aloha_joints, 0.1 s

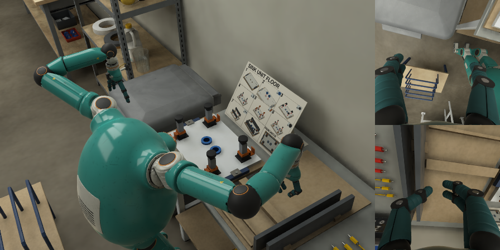R joints 108 112 -98 111 -73 84 109, 354 -470 1028, 1 2 -100, 0 100 2, 19, tips 0 -18 144, 12 18 146, -12 18 146. L joints 101 135 -79 131 -66 93 -71, 221 454 1075, 0 0 -100, 0 -100 0, 126, tips 0 75 145, 12 -74 147, -12 -74 147. Torso joints 473. Base. Camera -443 -1043 2158, 44 63 -64, 77 -63 -9
[1.762, 2.352, -1.379, 2.295, -1.158, 1.628, -1.233, 1.00, 0.000, 0.075, 0.145, 0.012, -0.074, 0.147, -0.012, -0.074, 0.147, 1.890, 1.947, -1.704, 1.931, -1.280, 1.466, 1.895, 0.15, 0.000, -0.018, 0.144, 0.012, 0.018, 0.146, -0.012, 0.018, 0.146, 0.473, 0.000, 0.000, 0.000]

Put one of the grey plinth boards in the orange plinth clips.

[1.761, 2.351, -1.379, 2.294, -1.159, 1.628, -1.233, 1.00, 0.000, 0.075, 0.145, 0.012, -0.074, 0.147, -0.012, -0.074, 0.147, 1.826, 1.952, -1.725, 1.807, -1.293, 1.418, 1.896, 0.19, 0.000, -0.022, 0.145, 0.012, 0.020, 0.147, -0.012, 0.020, 0.147, 0.473, 0.000, 0.000, 0.000]
